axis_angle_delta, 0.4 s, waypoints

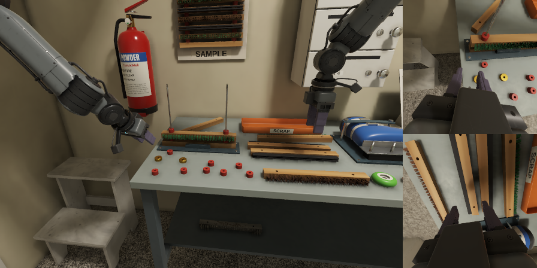R 182 -420 127, 0 0 -100, 100 0 0, 57. L 121 157 83, 65 -17 -74, -26 -97 0, 36. Base. Camera -514 -140 402, 90 14 -41, 14 -99 -3

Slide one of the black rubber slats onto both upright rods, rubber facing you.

right position: -0.1 6.3 -7.9; rotation: -0.95 -0.30 -0.11 0.3
left position: 0.0 0.0 0.0
